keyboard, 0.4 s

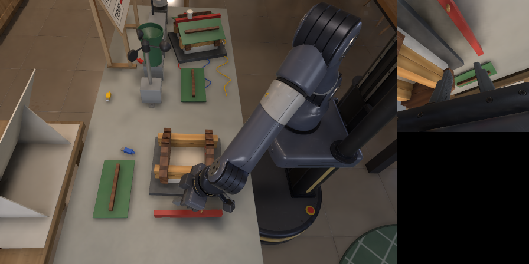R -15 723 283, -48 87 14, -26 1 -96, 41. Base. Camera 839, 4 82 57, 100 -5 0

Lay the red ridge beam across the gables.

> a11 f31 s22 i1 q13 j5
